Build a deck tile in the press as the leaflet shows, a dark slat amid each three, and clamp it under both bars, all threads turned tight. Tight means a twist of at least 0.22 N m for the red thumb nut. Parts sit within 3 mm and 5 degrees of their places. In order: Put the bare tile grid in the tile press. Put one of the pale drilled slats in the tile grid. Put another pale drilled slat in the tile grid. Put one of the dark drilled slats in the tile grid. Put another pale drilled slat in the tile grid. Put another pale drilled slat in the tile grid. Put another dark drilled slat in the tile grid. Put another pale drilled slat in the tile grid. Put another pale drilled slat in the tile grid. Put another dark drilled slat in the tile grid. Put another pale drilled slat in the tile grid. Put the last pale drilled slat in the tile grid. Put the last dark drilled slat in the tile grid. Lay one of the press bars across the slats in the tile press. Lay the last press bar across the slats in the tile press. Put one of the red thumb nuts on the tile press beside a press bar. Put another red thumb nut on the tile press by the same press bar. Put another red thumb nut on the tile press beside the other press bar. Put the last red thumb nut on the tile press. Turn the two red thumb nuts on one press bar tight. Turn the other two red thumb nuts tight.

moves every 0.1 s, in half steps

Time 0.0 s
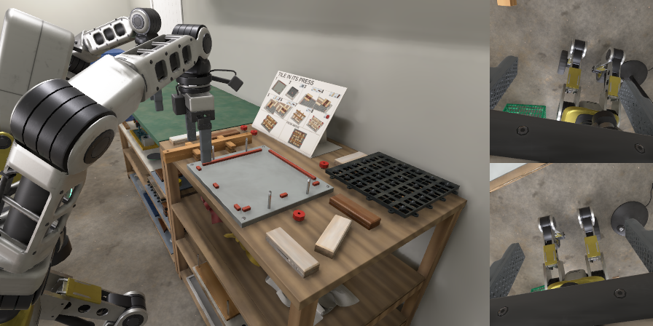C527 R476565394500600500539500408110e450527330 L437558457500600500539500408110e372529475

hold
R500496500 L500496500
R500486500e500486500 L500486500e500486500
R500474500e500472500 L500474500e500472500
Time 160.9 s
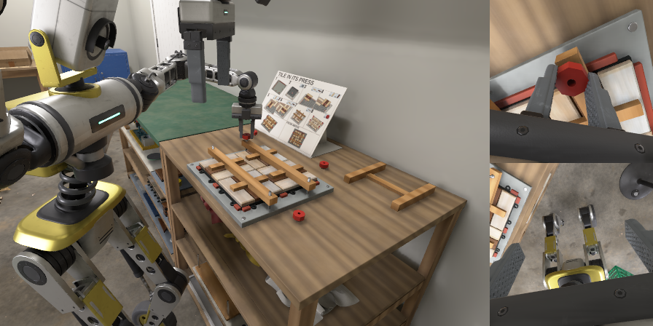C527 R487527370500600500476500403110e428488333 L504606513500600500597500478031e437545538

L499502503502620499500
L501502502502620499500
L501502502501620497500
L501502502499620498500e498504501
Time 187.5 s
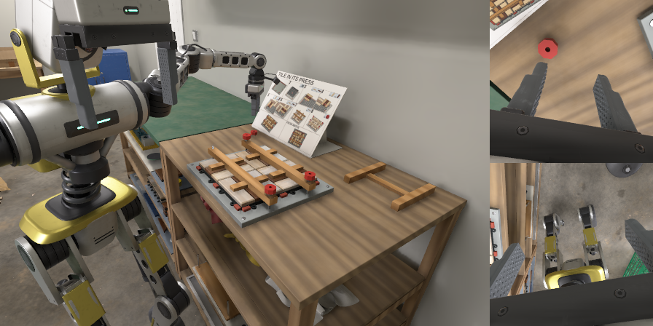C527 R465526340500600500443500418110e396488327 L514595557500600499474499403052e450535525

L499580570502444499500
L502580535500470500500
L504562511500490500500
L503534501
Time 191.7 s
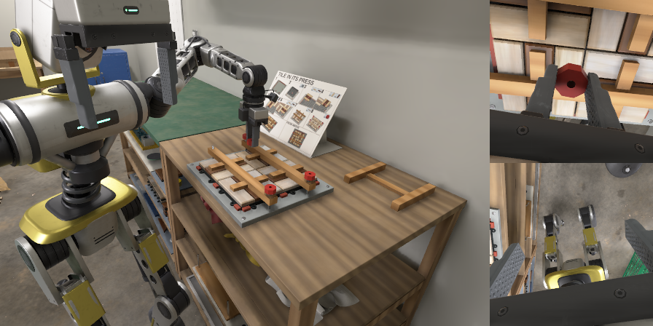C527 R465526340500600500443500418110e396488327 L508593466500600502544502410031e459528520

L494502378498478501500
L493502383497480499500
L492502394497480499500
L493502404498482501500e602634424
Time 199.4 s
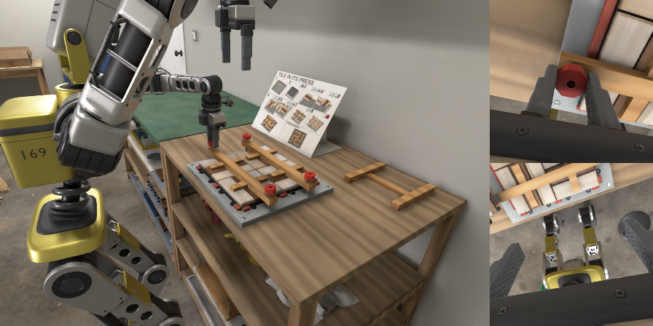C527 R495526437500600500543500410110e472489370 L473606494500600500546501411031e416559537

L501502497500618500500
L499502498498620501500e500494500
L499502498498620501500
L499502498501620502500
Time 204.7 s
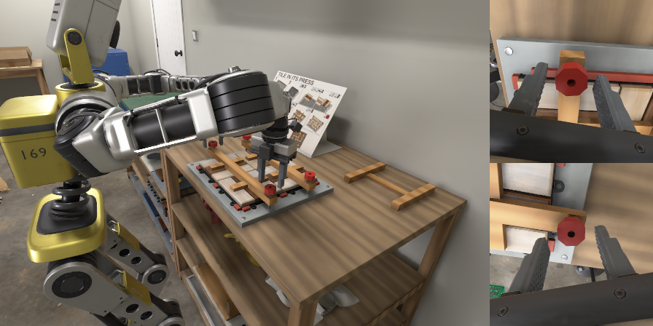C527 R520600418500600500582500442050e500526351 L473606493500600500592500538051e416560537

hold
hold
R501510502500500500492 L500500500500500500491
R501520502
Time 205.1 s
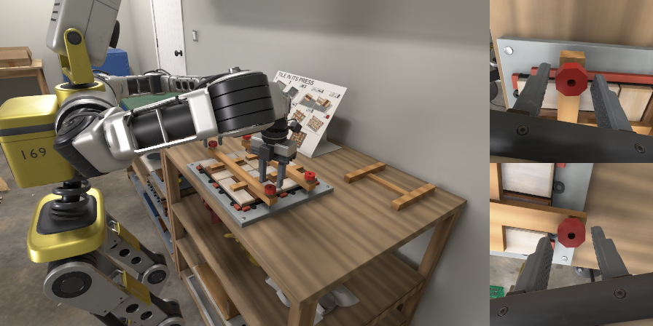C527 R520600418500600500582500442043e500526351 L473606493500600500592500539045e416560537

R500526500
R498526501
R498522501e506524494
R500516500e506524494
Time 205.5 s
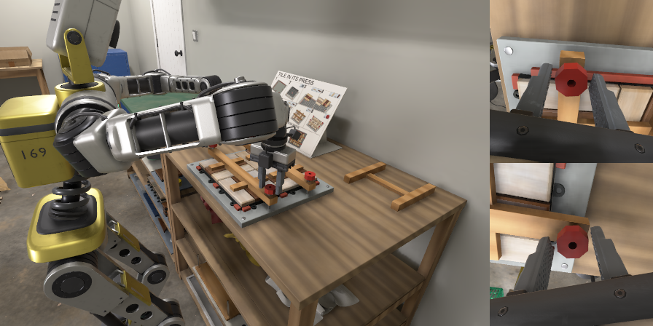C527 R520606418500600500582500442042e501530352 L473606494500600500592500539042e416560537

hold
hold
hold
R500500500502546499480 L500500500499546498480
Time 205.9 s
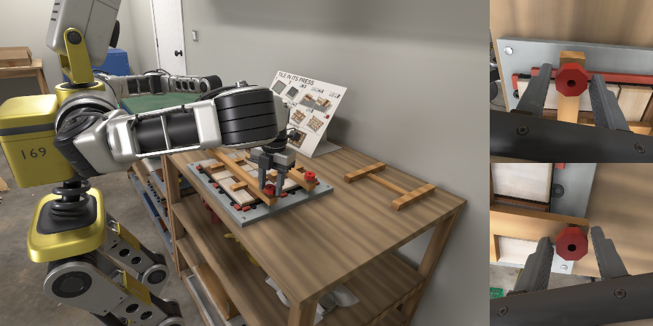C527 R520606418500600500579500439042e502531351 L473606494500600500594500535041e416560537

R499500498502592499500 L500500500499592498500
R499500498500610500500e497488503 L500500500500610500500
R499500498500612500500 L500500500500610500500
R497500499500612500500 L500500500500610500500
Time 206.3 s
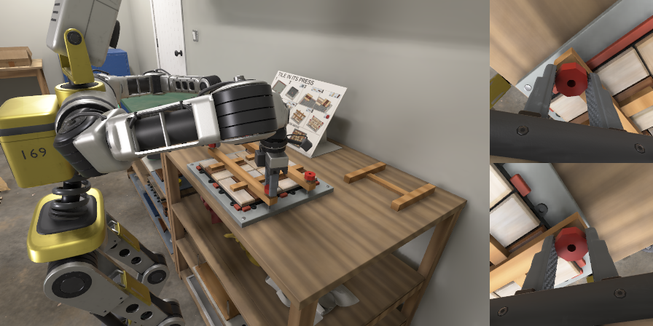C527 R520607418501600501510501400031e501529352 L473606494500600500590500457033e416560537

R498500501501610502500e496484508 L500500500500610500500e498492501
R498500501501610502500e499494504 L500500500500610500500
R498500501501610502500 L500500500500610500500
R498500501502610499500 L500500500500610500500
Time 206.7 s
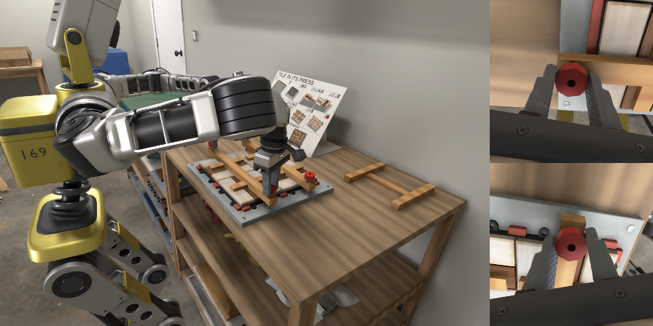C527 R520607418500600500433500426031e501528352 L473606494500600500529500404033e416559537

R499500503500612500500 L500500500499610498500
R499500503500612500500e501506497 L500500500500610500500
R501500502502610499500 L500500500500610500500
R501500502502610499500 L500500500499612498500e500492500
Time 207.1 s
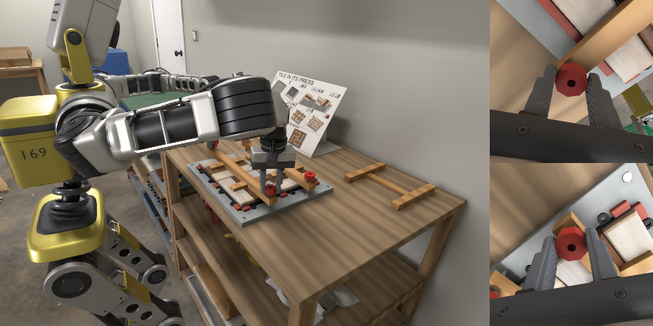C527 R520607418500600500400500499031e501528352 L473606494500600500449500414033e416559537

R501500502502612499500 L500500500500612500500
R501500502502612499500e501506497 L500500500500610500500
R501500502502610499500 L500500500499610498500
R501500502502610499500 L500500500499610498500
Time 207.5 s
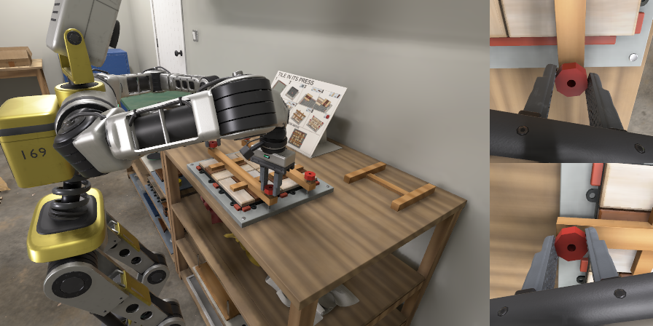C527 R520607418500600500432500574031e501528352 L473607494500600500402500479033e416558537

R501500502502612499500 L500500500500610500500
R503500501502612499500e503510495 L500500500500610500500e501492502
R503500501500610500500 L500500500499610498500
R503500501502610499500 L500500500499610498500
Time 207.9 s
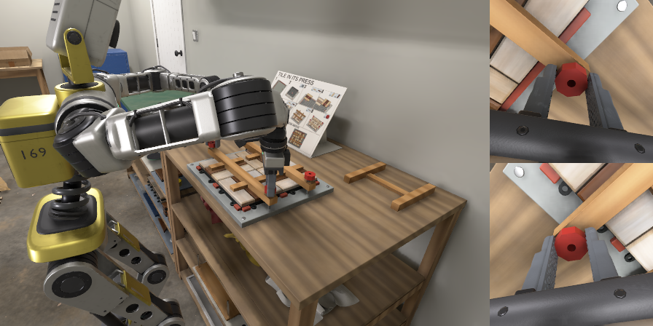C527 R520607418500600500509500600031e501528352 L473607494500600500418500558033e416557537

R503500501502612499500e499500498 L500500500500610500500
R502500499500612500500 L500500500500610500500
R502500499502610499500 L500500500500610500500
R502500499502610499500 L500500500500610500500e500496500
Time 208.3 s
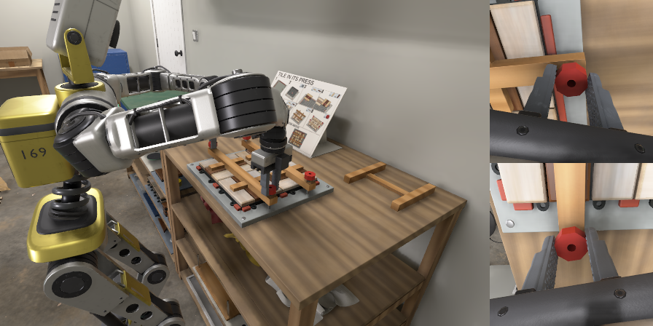C527 R520607418500600500573500569031e501527353 L473607494500600500477500597033e416557537

R502500499502596499511e498496501 L500500500500596500510
R502500499502516499500 L500500500500516500509
R499500498500430500500 L500500500500428500500e500500500
R500500500500388500500 L500500500500388500500
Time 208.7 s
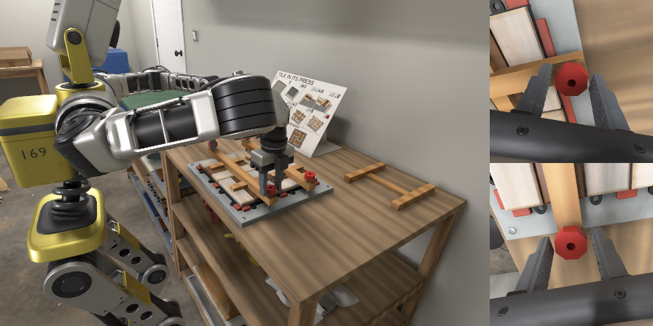C527 R520607418500600500582500558042e501528352 L473607494500600500490500600042e416557537

R500500500500380500500 L500502500500382500500
R499502498500380500500 L500502500500380500500e500502500
R500500500499382498500 L500500500500380500500
R498500501499382498500 L500498500499380498500
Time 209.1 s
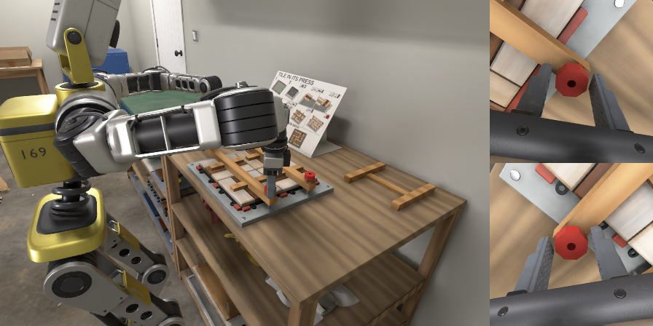C527 R520607418501600500495500600042e501531351 L473607494500600500411500545042e416557537

R500500500500380500500e501508497 L500500500500382500500e498500501
R500500500500380500500 L500500500500382500500
R500500500500382500500 L500500500500380500500
R500500500500382500500 L500500500498380501500
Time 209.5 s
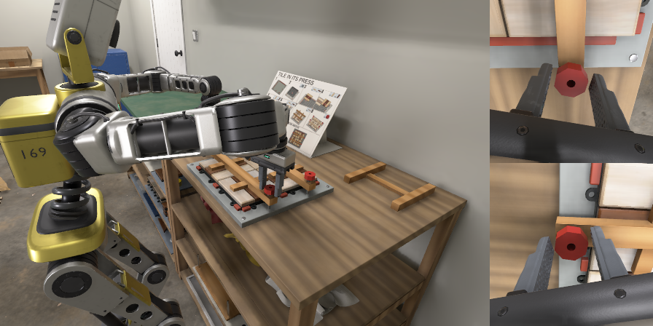C527 R520607418500600500419500559042e502534350 L473607494500600500409500458042e415558537

R500500500500380500500e502506499 L500500500498380501500e503498501
R500500500499380498500 L500500500500382500500
R500500500499380498500 L500500500500382500500
R500500500500380500500 L500500500500380500500
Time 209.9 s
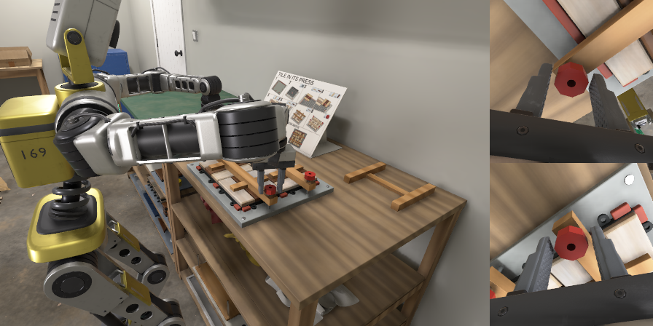C527 R520607418500600500404501473042e502536350 L473607494500600500475500403042e415558537

R500500500500382500500e500502500 L500500500500380500500
R500500500500382500500 L500500500500382500500
R501500502500380500500 L500500500500382500500e500500500
R502502499500380500500 L500500500498380501500
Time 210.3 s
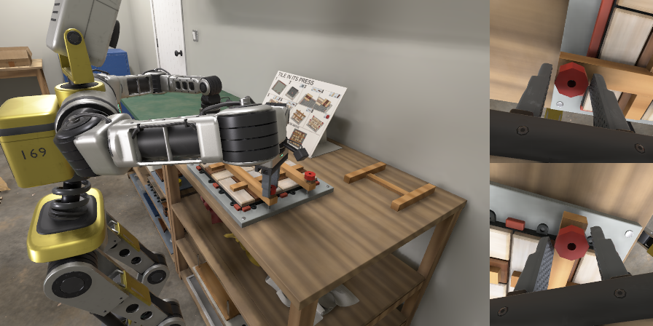C527 R520607418500600501461501408042e502537349 L473607494500600500560500420042e416559537

R500500500499382498500 L500500500498380501500
R499500498499382498500 L500500500500380500500
R500500500500380500500e500504500 L500500500500382500500e500498500
R500502500498380501500 L499500498500382500500
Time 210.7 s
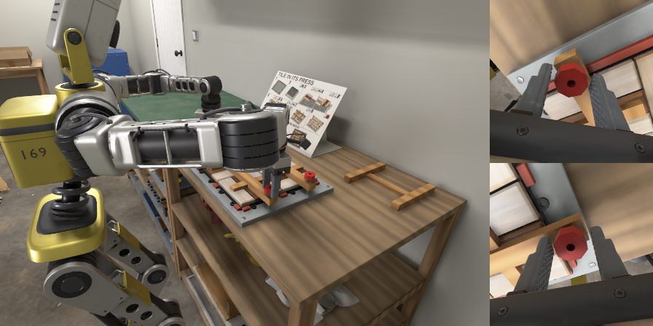C527 R520607418500600501548500412042e502539349 L473607494500600500600500497042e416560537

R501500502500390500500 L500500500500388500500
R500500500500430500500 L500500500500430500500
L500500500500474500500
hold
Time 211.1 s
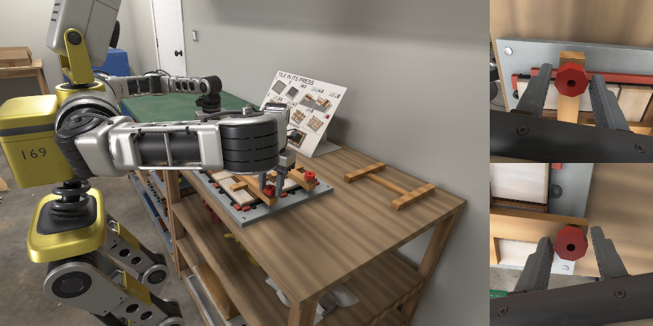C527 R520607418500600501579500439042e503540349 L473607494500600500592500539042e416561537

hold
R500500500500550500480 L500500500500552500480
R501500502500598500500e499490504 L500500500500600500500
R501500502498616501500 L500500500500618500500
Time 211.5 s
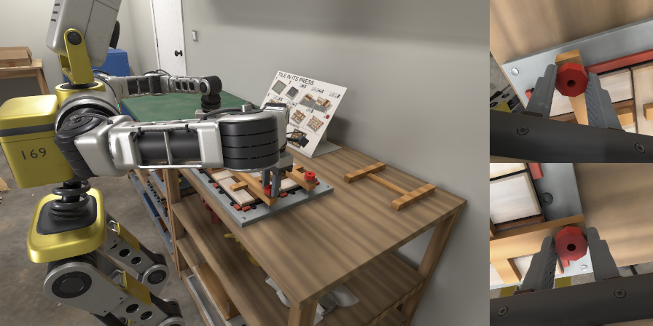C527 R520607418500600500543500410033e503539349 L473607494500600500600500493031e416561537

R500500500500618500500 L500500500500620500500e497490503
R500500500500620500500 L500500500500620500500
R501500502500620500500 L500500500500620500500
R501500502500618500500e499490503 L500500500500620500500
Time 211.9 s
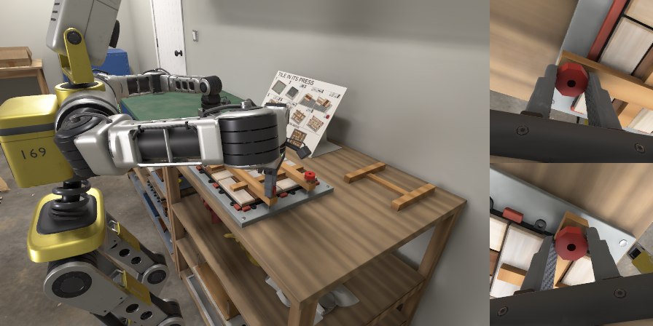C527 R520607418500600500467500406033e503538349 L473607494500600500565500424031e416559537

R501500502500618500500 L500500500500620500500
R501500502500620500500 L500500500500618500500
R501500502500620500500e499490503 L500500500500618500500e500492500
R501500502500618500500 L500500500500620500500
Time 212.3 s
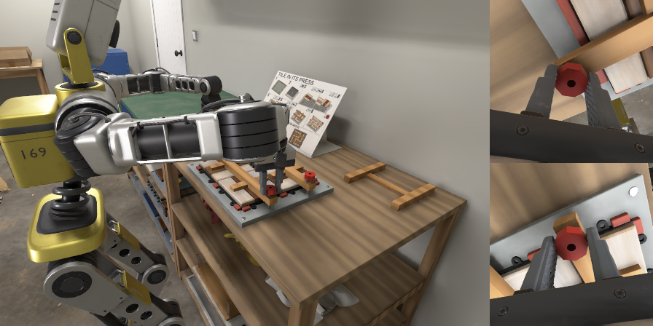C527 R520607418500600500403500477033e502536350 L473607494500600500471500404031e416559537

R501500502500618500500 L500500500500620500500
R501500502500618500500e498486507 L500500500500620500500
R501500502500620500500 L500500500500620500500
R501500502500620500500 L500500500500620500500e497492503
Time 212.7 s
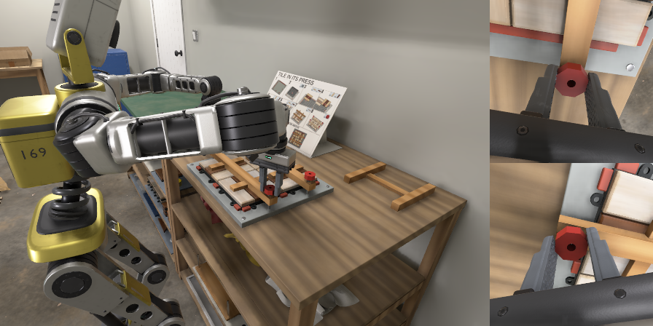C527 R520607418500600500421500561033e502533351 L473607494500600500407500463031e416558537

R501500502500618500500 L500500500499620498500
R501500502500618500500 L500500500499620498500
R501500502500620500500 L500500500500620500500
R501500502500620500500e497486505 L500500500500618500500
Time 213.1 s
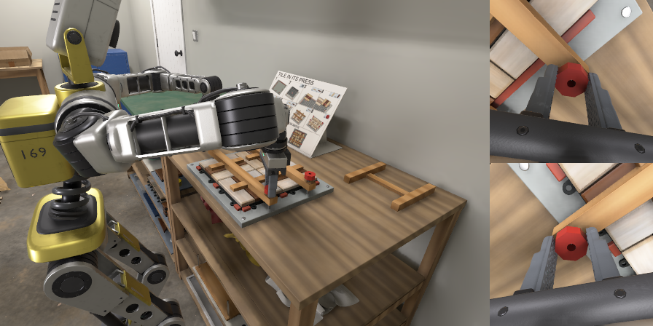C527 R520607418500600500498500600033e502532351 L473607494500600500413500550031e416557537

R501500502500618500500 L500500500499618498500
R501500502500618500500 L500500500500620500500e497490503
R501500502500618500500 L500500500500620500500
R501500502500618500500 L500500500500620500500
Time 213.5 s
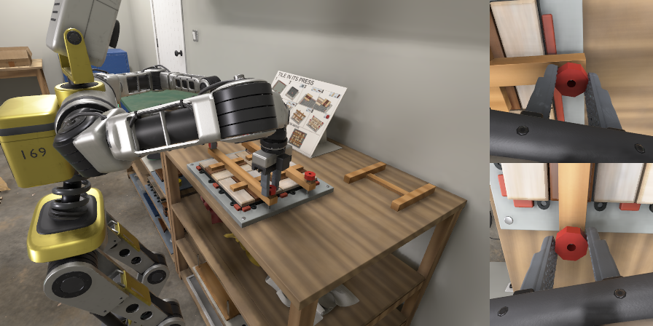C527 R520607418500600500576500565033e501529352 L473607494500600500485500599031e416556537

R501500502500602500510e496484508 L500500500500604500511
R501500502500520500509 L500500500500520500500
R501500502500432500500 L500500500500430500500
R499500498500390500500 L500500500500388500500
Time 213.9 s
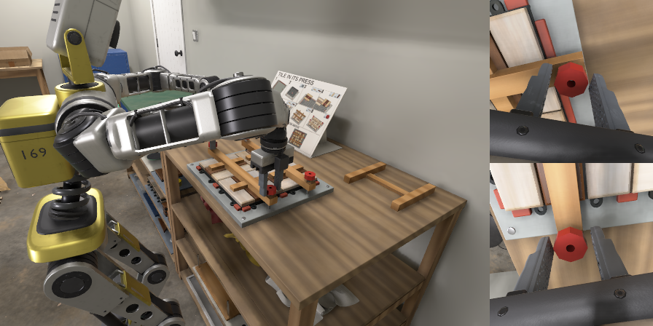C527 R520607418500600500573500568042e501528353 L473607494500600500480500598042e416557537

R499500498500380500500 L500500500500382500500e500500500
R499500498500380500500 L500500500500382500500
R500500500500382500500e501508497 L500500500500380500500
R500500500500382500500 L500502500500380500500
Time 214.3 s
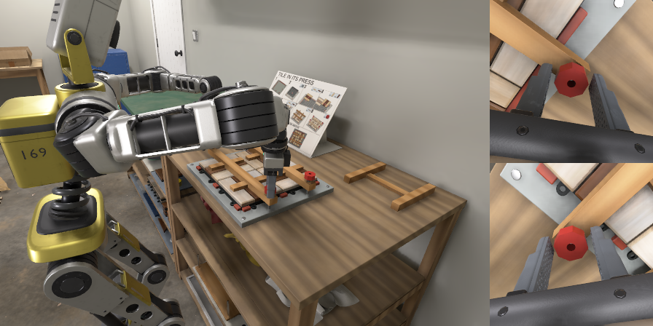C527 R520607418500600500493500600042e501531351 L473607494500600500411500545042e416557537

R500500500499380498500 L500500500500380500500e500500500
R500500500500380500500 L500500500500380500500
R500500500500380500500 L500500500500382500500
R500500500500382500500e501508497 L500500500500382500500e498500501
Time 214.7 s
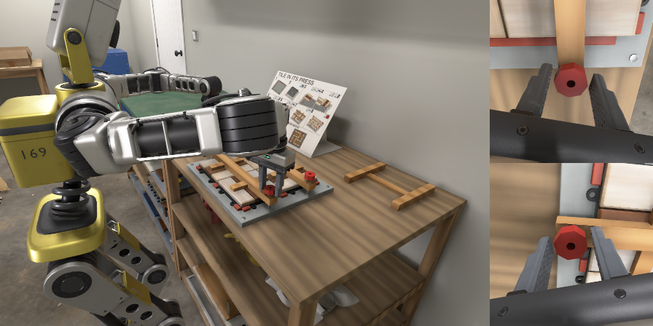C527 R520607418500600500417500556042e502534351 L473607494500600500409500459042e416558537

R500500500500382500500 L500500500500380500500
R500500500500380500500 L500500500500380500500
R500500500500380500500 L500500500500380500500
R500500500500380500500e500504500 L500500500500382500500e498500501
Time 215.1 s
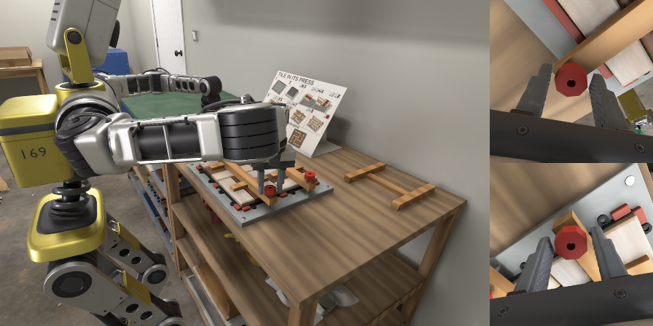C527 R520607418500600500404500470042e502536350 L473607494500600500475500403042e416559537

R500500500500382500500 L500500500498382501500
R500500500500382500500 L500500500500380500500
R500502500500380500500 L500500500500380500500
R500500500500380500500e501502502 L500500500500382500500
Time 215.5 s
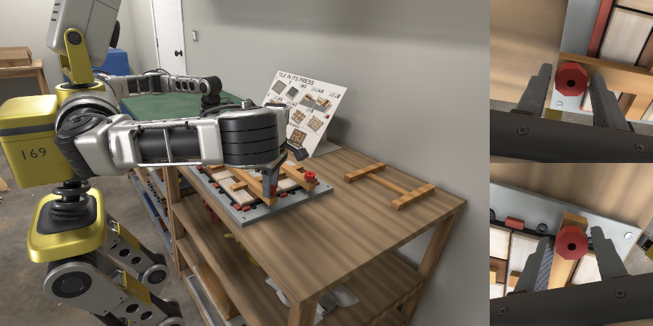C527 R520607418500600500463500407042e503538349 L473607493500600500560500420042e416560537

R500500500498382501500 L500500500500382500500e500500500
R501498502500382500500 L500500500500380500500
R500502500500380500500 L500500500500380500500
R500500500500380500500 L500500500500380500500
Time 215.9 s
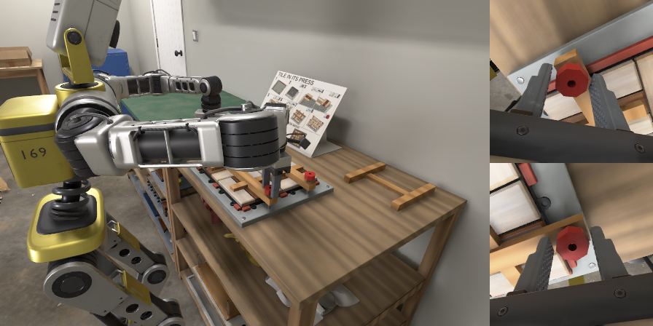C527 R520607418500600500550500413042e503539349 L473607494500600500600500497042e416560537

R500500500500396500480 L500500500499398498480e498500501
R502500499500480500500 L500502500500480500500
R500500500500570500500e499490503 L500500500500568500500
R500500500500612500500 L500500500500612500500
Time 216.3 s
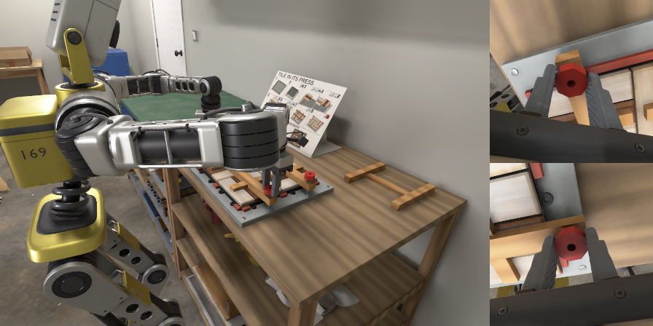C527 R520607418500600500555500416031e503539349 L473607494500600500600500504033e416560537

R500500500500618500500 L500500500500620500500
R498500501500620500500 L500500500500620500500e502492499
R498500501500620500500 L500500500500620500500
R499500503500620500500e499490503 L500500500500620500500
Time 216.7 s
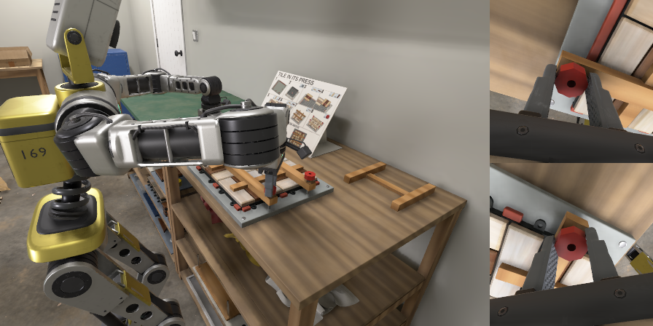C527 R520607418500600500459500409031e503538349 L473607494500600500556500417033e415559537

R499500503500618500500 L500500500500618500500
R499500503500618500500 L500500500500618500500
R499500503500620500500e499490503 L500500500500620500500e500492500
R499500503500620500500 L500500500500620500500
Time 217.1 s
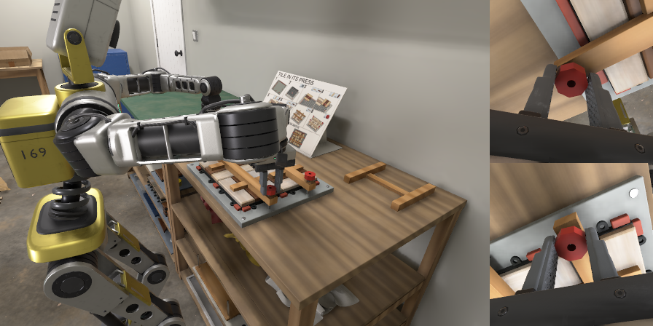C527 R520607418500600500403500476031e502536350 L473607494500600500470500404033e416559537

R501500502500618500500 L500500500500620500500
R501500502500618500500e499490503 L500500500500620500500
R501500502499620498500 L500500500500620500500
R501500502499620498500 L500500500499620498500
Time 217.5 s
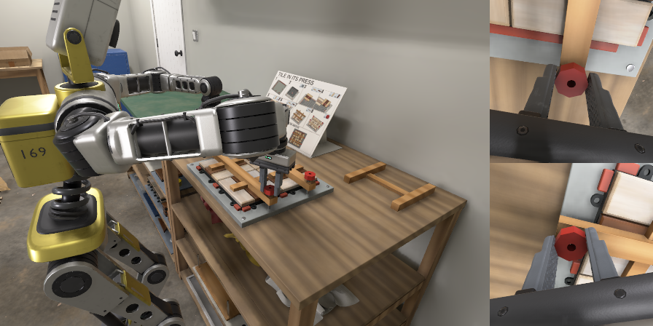C527 R520607418500600500420500560031e502534350 L473607494500600500407500464033e416558537

R501500502499620498500e498488507 L500500500499620498500e498492501
R501500502499620498500 L500500500499618498500
R501500502499620498500 L500500500499618498500
R503500501500618500500e498486507 L500500500499620498500
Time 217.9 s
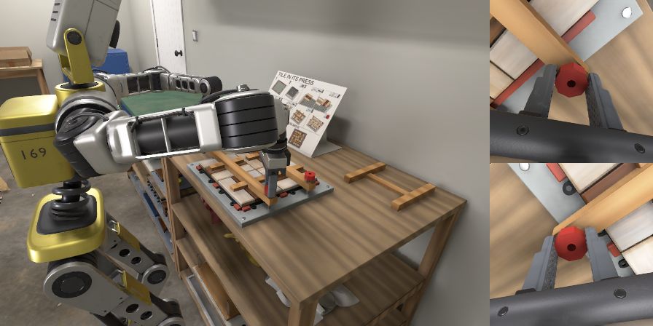C527 R520607418500600500497500600031e502532351 L473607494500600500413500550033e416557537

R503500501500618500500 L500500500499620498500
R503500501500620500500 L500500500499620498500
R503500501500620500500 L500500500499620498500e498496501
R502500499500620500500 L500500500499620498500
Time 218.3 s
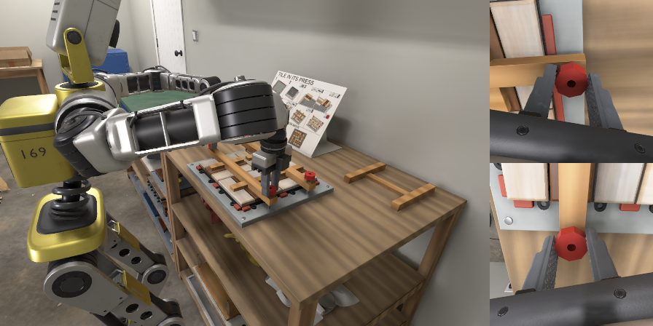C527 R520607418500600500568500573031e501529352 L473607494500600500474500597033e416557537

R502500499500612500500e496484508 L500500500499610498500
R500500500500570500500 L500500500500570500500
hold
R500500500500504500500
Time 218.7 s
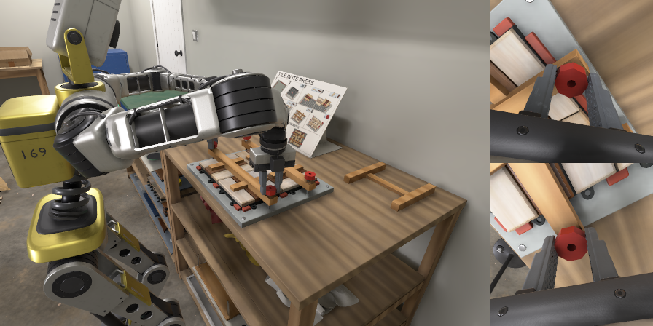C527 R520607418500600500596500528031e501527353 L473607494500600500527500596033e416557537

hold
hold
R500500500498450501511 L500500500500450500510
R502500499498400501500 L500500500498400501500e500496500
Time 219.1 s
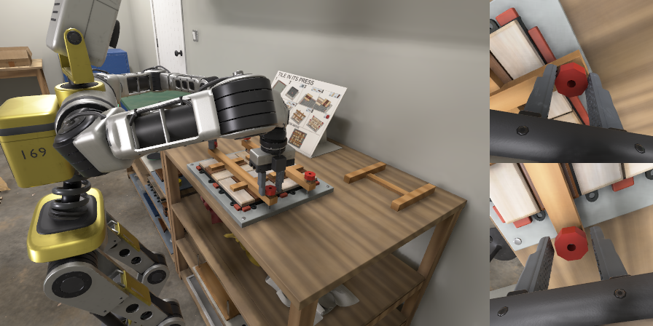C527 R520607418500600500586500551042e501528353 L473607494500600500502500600033e416557537

R502500499500384500500 L500500500498382501500
R500502500500382500500 L500500500500382500500
R498500501500382500500e501508497 L500500500500380500500
R500500500500382500500 L500500500500380500500
